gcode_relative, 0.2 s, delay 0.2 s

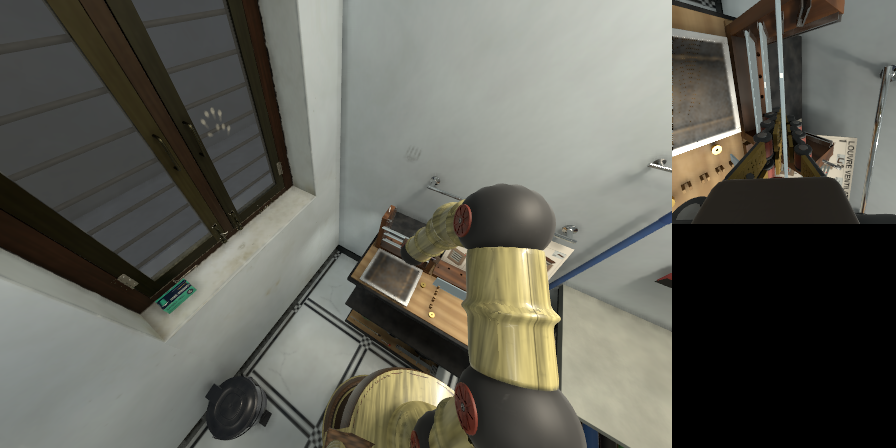R 673 -4 252, 68 -21 -70, 66 -25 71, 5. Base. Camera 54 210 1055, 62 14 -77, 22 -97 0

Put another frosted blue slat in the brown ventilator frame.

G91 G1 X1.9 Y-1.7 Z-2.6 A-0.3 B0.1 C-0.5 S0.0
